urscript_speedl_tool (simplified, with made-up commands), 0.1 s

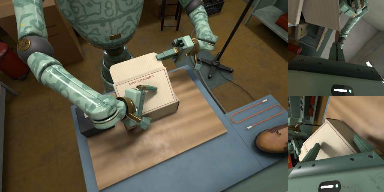R 12 508 247, 61 67 42, -18 63 -75, 108. L 47 440 411, -93 1 -38, 9 -97 -24, 2. Base. Camera 635, -2 87 49, 100 2 0

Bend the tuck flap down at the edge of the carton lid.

right: speedl(in_tool([0.008, -0.003, -0.008, 0.00, 0.00, 0.00]), a=5)
right: rq_move(4)
left: speedl(in_tool([0.030, -0.011, 0.000, 0.07, 0.00, 0.61]), a=5)
left: rq_move(254)
set_base([0.000, 0.000, 0.00])
